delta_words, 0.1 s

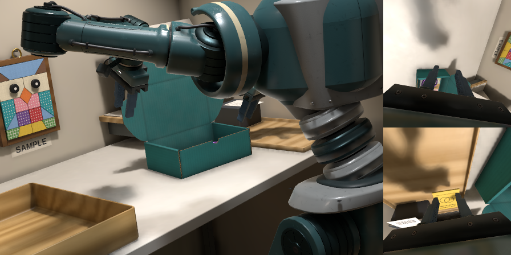R 115 419 1840, -41 88 24, -57 -4 -82, 40. L -202 280 1481, -27 90 35, -55 -44 71, 40. Base. Camera 1273, -3 23 97, 99 12 0

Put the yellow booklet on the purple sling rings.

R left 26 down 21 away 24 tipaway 2 ccw 9 tipleft 1 L right 0
